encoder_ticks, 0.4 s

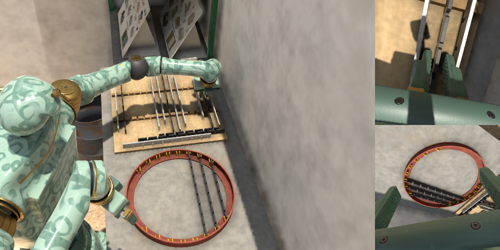R joints 131 47 -84 120 156 -106 49, 369 -129 311, 10 26 -96, -89 45 3, 110. L joints 82 60 -72 53 99 -112 -41, 506 634 45, -12 32 -94, 94 35 0, 17. Torso joints 300. Base. Camera 612 -595 1176, -9 67 -74, 98 17 3
3541,2580,1095,3411,3826,840,2605,110,2985,2733,1224,2653,3172,772,1584,17,300,0,0,2048

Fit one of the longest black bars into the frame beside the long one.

3541,2580,1095,3411,3826,840,2605,110,2976,2728,1224,2647,3164,788,1576,17,300,0,0,2048
